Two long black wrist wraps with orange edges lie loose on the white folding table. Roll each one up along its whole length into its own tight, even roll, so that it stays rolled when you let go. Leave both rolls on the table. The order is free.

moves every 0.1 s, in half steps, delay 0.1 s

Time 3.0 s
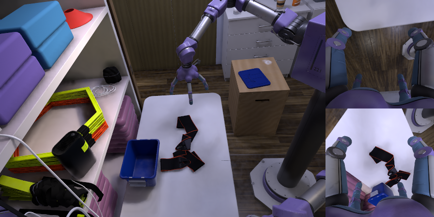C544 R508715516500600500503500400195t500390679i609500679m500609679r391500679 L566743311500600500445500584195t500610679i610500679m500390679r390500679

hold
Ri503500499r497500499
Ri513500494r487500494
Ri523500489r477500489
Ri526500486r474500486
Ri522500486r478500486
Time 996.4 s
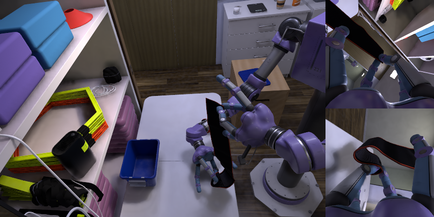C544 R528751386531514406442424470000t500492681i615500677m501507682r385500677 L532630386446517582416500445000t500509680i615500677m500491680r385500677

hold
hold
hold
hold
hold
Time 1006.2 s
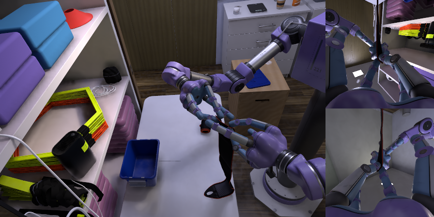C544 R528642389554517418557420520000t500490682i615500677m499508683r384500677 L538643374446519582459580456000t500510680i615500677m500491680r384500676

R496500496550516416500m501482491 L496498496558482421500
R496500496552514422500 L494498494552484422500
R496500496554514424500 L494500494548486420500
R494500496556514421500 L494502494550486420500
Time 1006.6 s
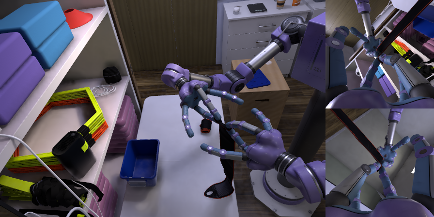C544 R526642389554516417500402481000t500490682i615500677m499508683r384500677 L536642373446516583517598493000t500510680i615500677m500491680r384500677

R494502496556516421500 L494502496550482418500
R496502496556518421500 L496504496550482418500
R496504498556518421500 L496504498550482418500
R496504498554518422500 L498506496552482418500m500514492
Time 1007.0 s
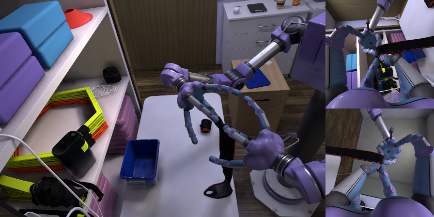C544 R525643388554518418445434450000t500490682i615500677m499508683r384500677 L535643372446519582568567530000t500510680i615500677m500491680r384500677

R498506500554518422500 L498506496552482420500
R500506500554518420500 L500508498552480420500
R500506500552518418500 L500508500554480420500
R500506502552518416500 L502508500558480419500
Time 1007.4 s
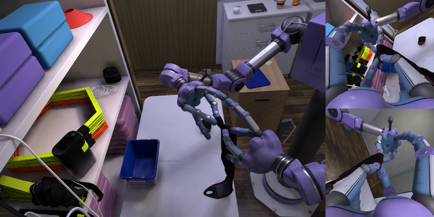C544 R525644388554519418417498445000t500490682i615500677m498508683r384500677 L535644372446520582584502555000t500510680i615500677m500490680r384500677

R500508502551518414500 L502508500560482419500
R502508502547516410500 L504510500564484421500
R502510504543514406500 L504510502570486424500
R504510504536510401500 L504512504577490428500
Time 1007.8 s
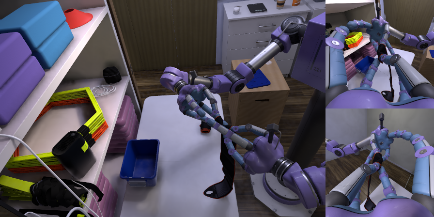C544 R525645388554513417433567467000t500490682i615500677m498508683r384500677 L535646372446514583557433548000t500510680i615500677m500490680r384500677

R506510504532504397500 L504510506581496431500
R506510502530498397500 L507510508583500431500
R506508500529494405500 L506506506577504438500
R506504500522494424500 L504504506560506451500
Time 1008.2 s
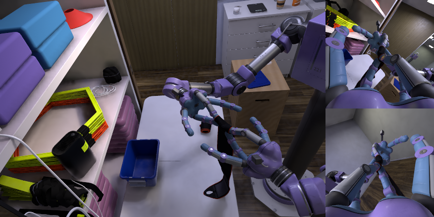C544 R526647389555492417498599489000t500490682i615500677m498508683r384500677 L537647373446493584510401498000t500510680i615500677m500490680r384500677

R504502502514494449500 L502502504542506467500
R502500502506496475500 L500500502521504484500
hold
Lt500492496i501500500m500511494
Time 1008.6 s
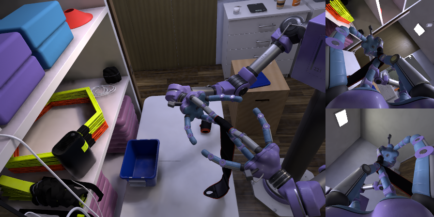C544 R527647389554482418530595499000t500490682i615500677m497508683r384500677 L537647374446483582489404473000t500510680i615500677m500490680r384500677

Lt500494497i505500498m500508496r496500498
Li509500496r492500496
Li510500495r489500495
Li509500495r491500495
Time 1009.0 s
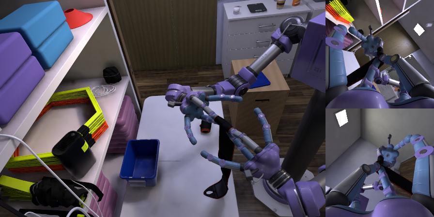C544 R527647389554482418529596499000t500490682i615500677m497508683r384500677 L537647374446483582489404473000t500510680i619500675m500490680r381500675

Li507500496r493500497
Lr496500498
hold
L500500500500500498500i502500499r499500499
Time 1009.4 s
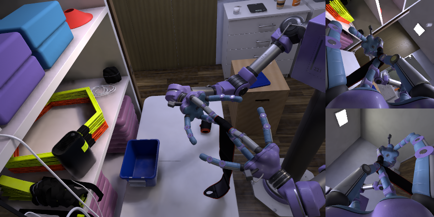C544 R527647389554482418529596499000t500490682i615500677m497508683r384500677 L537647374446483582489404473000t500510680i629500670m500490680r370500670

hold
hold
hold
hold
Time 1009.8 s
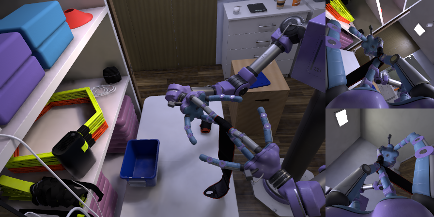C544 R527647389554482418529596499000t500490682i615500677m497508683r384500677 L537647374446483583489404473000t500510680i631500669m500490680r370500669

hold
hold
hold
hold
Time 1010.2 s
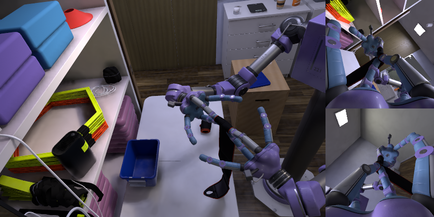C544 R527647389554482418529596499000t500490682i615500677m497508683r384500677 L537647374446483583489404473000t500510680i631500669m500490680r369500669

hold
hold
hold
hold
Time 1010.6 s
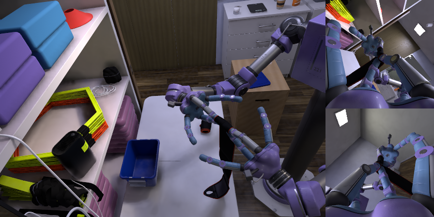C544 R527647389554482418529596499000t500490682i615500677m497508683r384500677 L537647374446483583489404473000t500510680i631500669m500490680r369500669

hold
hold
hold
hold
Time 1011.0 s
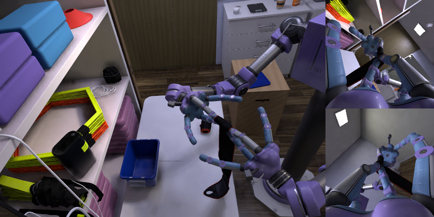C544 R527647389554482418529596499000t500490682i615500677m497508683r384500677 L537647374446483583489404473000t500510680i631500669m500490680r369500669

hold
hold
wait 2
Ri501500500
Rt500508494i508500496m503489494r492500496
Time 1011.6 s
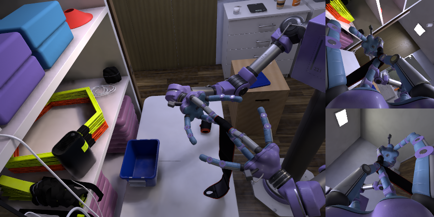C544 R527647389554482418529596499000t500490682i615500677m497508683r384500677 L537647374446483583489404473000t500510680i631500669m500490680r369500669

Rt500497496i517500491m503505499r483500491
Rt500492497i526500484m503509496r478500487
Rt500487499i520500487m503517498r481500488
Rt500490500i514500489m501517497r486500490
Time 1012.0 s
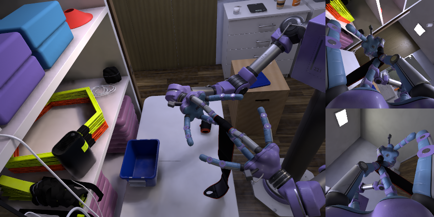C544 R527647389554482418529596499002t500487679i632500669m499509681r369500670 L537647374446483583489404473000t500510680i631500669m500490680r369500669

Rm500509499r491500492
Ri504500496m500502499
hold
R500502500t500502499i501500500m500498499r499500499
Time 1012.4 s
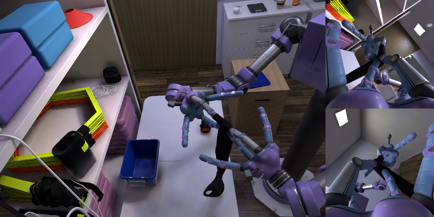C544 R527647389554482418529596499025t500478679i645500658m500522678r356500659 L537647374446483582489404473000t500510680i631500669m500490680r369500669

Rt500506498i496500504m500494497r505500504
R502504500t500507497i492500506m500491496r508500506
R502506500i492500506r508500506
R500506504t500503499i492500506r508500506
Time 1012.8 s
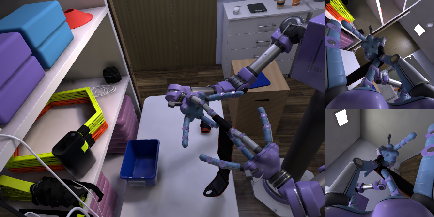C544 R527647389554482418529596499015t500483677i642500661m500517676r358500661 L537647374446483583489404473000t500510680i631500669m500490680r369500669

R497506508502500500500t500501500i492500506r508500506
R491508515506500504500t500500501i492500505m500501501r508500505
R488508521511500509500t500498501i492500505m500502501r508500505
R480506528508502523500t500498501i492500505m500504502r506500504
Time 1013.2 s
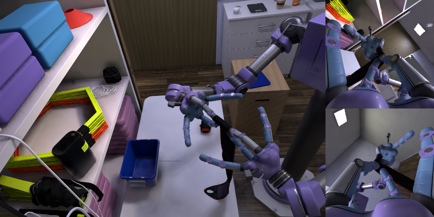C544 R526649391554484417529596500009t500485676i632500668m500513675r368500668 L537647374446483583489404473000t500510680i631500669m500490680r369500669

R474504530503502538500t500499500i498500502m500502501r502500502
R482504522492502547500t500503499i497500502m500497499r503500502
R493500509480500554500i495500503m500495498r506500503
R498498500470498573500t500496502i519500486m500505502r481500486
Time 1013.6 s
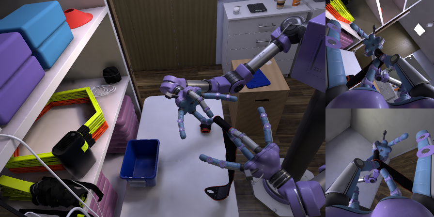C544 R522650396555497416509600503013t500484677i627500672m500516676r373500671 L537647374446483583489404473000t500510680i631500669m500490680r369500669

R498494498459496590500t500498501i518500487m500502501r482500487
R498492498454492598500t500498503i519500486m500503504r481500487
R498494498454490598500t500500501i507500495m500501501r494500495
R498496498451490592500t500503498i497500502m500495498r503500503
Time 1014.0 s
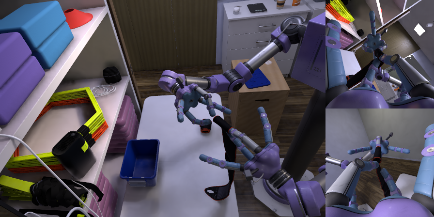C544 R522650396555509417447581474014t500483678i642500660m500517677r358500660 L537647374446483583489404473000t500510680i631500669m500490680r369500669

R498498500448488584500t500501500i500500499m500499500r499500499
R498498500448486580500t500503499i500500499m500496499r502500501
R498496500448486578500t500505498i499500500m500494497r508500506
R498496498448488578500t500499501i507500494m500501501r498500498
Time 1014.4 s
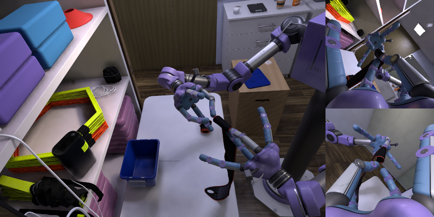C544 R521649396554514417416519449010t500485678i639500663m500515677r357500660 L537647374446483583489404473000t500510680i631500669m500490680r369500669

R498496498448488580500t500497502m500504503r495500496
R498496500448486580500i511500491
R498496500448486578500t500498501i505500496
R496498498448488578500
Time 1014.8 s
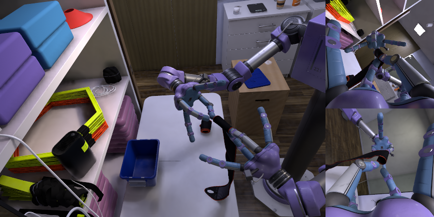C544 R521648396554514417431451447012t500484679i645500659m500516679r355500658 L537647374446483583489404473000t500510680i631500669m500490680r369500669

R498498498448488578500
R498496500448486580500
R498496500448486580500
R498498500448488578500i502500498
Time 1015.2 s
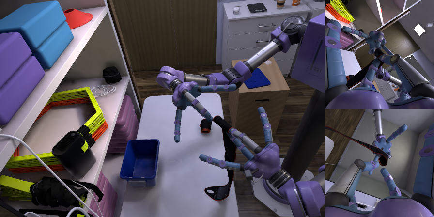C544 R520648396554514417479407471013t500483679i645500659m500516679r354500657 L537647374446483583489404473000t500510680i631500669m500490680r369500669

R498498498448488578500
R498498498448488578500
R498496500448488578500
R498498500448488580500
